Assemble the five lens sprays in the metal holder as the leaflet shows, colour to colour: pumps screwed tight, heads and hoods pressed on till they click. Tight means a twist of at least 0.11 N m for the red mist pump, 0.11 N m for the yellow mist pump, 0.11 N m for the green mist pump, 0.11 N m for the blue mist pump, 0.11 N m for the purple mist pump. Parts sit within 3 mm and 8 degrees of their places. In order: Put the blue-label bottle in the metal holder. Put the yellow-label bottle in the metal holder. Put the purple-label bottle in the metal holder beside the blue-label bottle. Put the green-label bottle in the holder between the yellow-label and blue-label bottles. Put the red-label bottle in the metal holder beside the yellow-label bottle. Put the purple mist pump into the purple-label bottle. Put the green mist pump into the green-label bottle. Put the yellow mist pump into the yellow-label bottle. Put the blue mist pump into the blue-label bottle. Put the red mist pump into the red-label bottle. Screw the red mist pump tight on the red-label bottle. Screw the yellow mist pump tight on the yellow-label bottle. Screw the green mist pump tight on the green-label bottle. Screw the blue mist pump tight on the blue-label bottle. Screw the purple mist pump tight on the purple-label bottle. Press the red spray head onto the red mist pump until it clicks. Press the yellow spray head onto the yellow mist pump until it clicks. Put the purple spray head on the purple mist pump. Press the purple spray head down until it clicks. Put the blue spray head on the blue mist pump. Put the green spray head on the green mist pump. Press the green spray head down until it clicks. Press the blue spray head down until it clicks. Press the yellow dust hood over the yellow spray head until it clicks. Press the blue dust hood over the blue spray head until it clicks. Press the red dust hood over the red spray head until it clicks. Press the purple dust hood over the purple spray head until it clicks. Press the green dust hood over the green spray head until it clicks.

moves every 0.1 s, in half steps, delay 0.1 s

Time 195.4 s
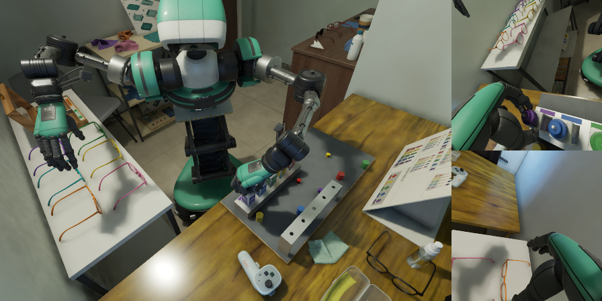C544 R391606365500600499523499403096t515488623i521606624m504606625r487607622l472604602e346574463 L511645357502600499600498507032t516476624i524430625m507430625r490460566l479460559e568601431

L498498503498398503500
L499498502498404503500e522448537
L499498502499410502500
L497498500499412502500
L496498502499410502500e479450492
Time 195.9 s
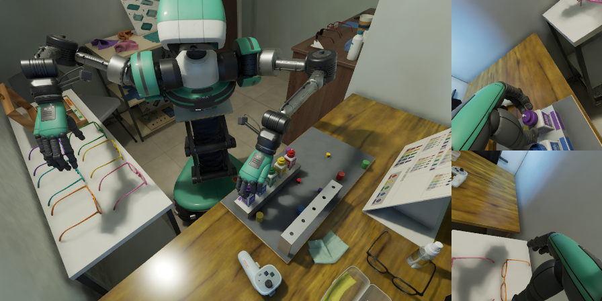C544 R391606365500600499523499403096t515488623i521606624m504606625r487607622l472604602e346574463 L511645357500600500556500583032t516476624i524430625m507430625r490460566l479461560e578590443

L497498500500406500500
L498498499500398500500e451454466
L498500499500388500500
L498498499501380498500e417470441
L498500499501378498500
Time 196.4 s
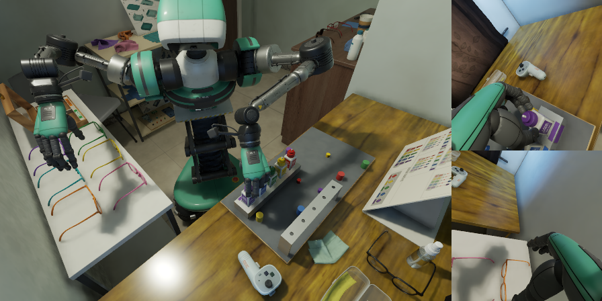C544 R391606365500600499523499403096t515488623i521606624m504606625r487607622l472604602e346574463 L511645357498600500471500596032t516476624i524430625m507430625r490460566l479461560e568579436

L498498499501378498500
L498500499501380498500e401512441
L497500500503380500500
L497500500503378500500
L499500502503378500500e413540463
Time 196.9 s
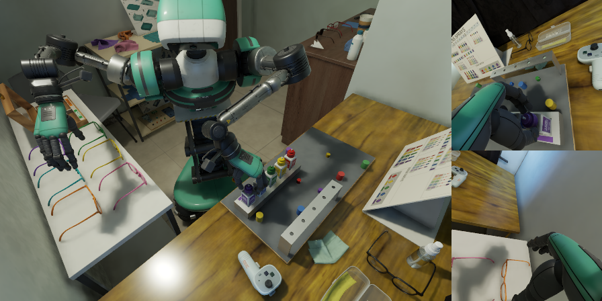C544 R391606365500600499523499403096t515488623i521606624m504606625r487607622l472604602e346574463 L511645357498600498402498519032t516476624i524430625m507430625r490460566l479461560e545580422

L499502502503384500500e416530475
L499500502503420500500
L499498502
L500498503500494500500
hold
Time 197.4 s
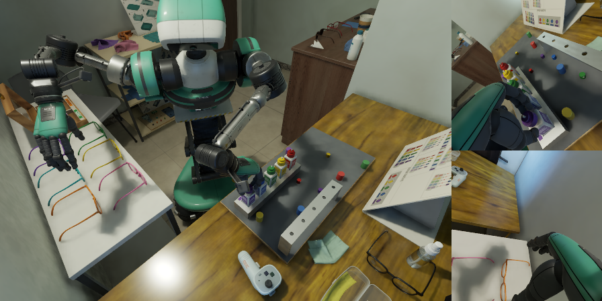C544 R391606365500600499523499403096t515488623i521606624m504606625r487607622l472604602e346574463 L510645357499600500418499443032t516476624i524430625m507430625r490460566l479461560e529587416

hold
L498500499500496500500t499498500i500501500m500501500
L498500499500490500500t499495500i500505500m500504500e490500500
Lt500495500e488496499
L500498500500504500500t500495500i500505500m500504500
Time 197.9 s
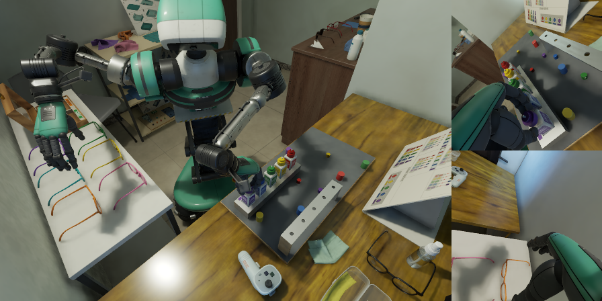C544 R391606365500600499523499403096t515488623i521606624m504606625r487607622l472604602e346574463 L510645357499600499420499440028t515474624i524432625m507432625r490460566l479461560e528588416

L500498500500544500500t500496500i500504500m500504500
L500500500500586500500t500494498m500502499
L499498502500608500500t502480494i499509497m499508497r500500498l500499498e562446527
L499498502500612500500t503469487i498515494m499513494r500500497l501500497
L500498503500612500500t503472488r500500497l501500497e573456539
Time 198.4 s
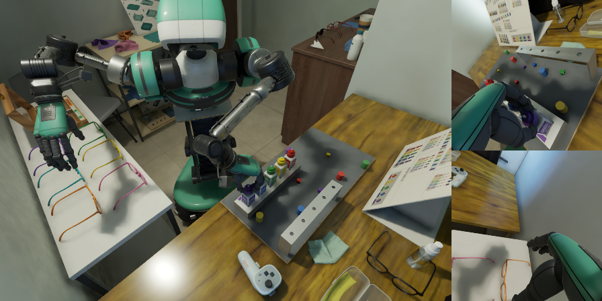C544 R391606365500600499523499403096t515488623i521606624m504606625r487607622l472604602e346574463 L510645357499600500401499485020t515470624i524435626m506435625r490460565l479461559e536580419

L500500503500610500500t502473489i497515495m500514494r500500497l501499497
L500500503500610500500t502474490r500500497l501500497
L500500503500612500500r500500497l500500498e589490554
L502500501500612500500t502475490i497514495m499513495r500500497l500500498
L502500501499610502500t501477492i498513496m499512496l500500498
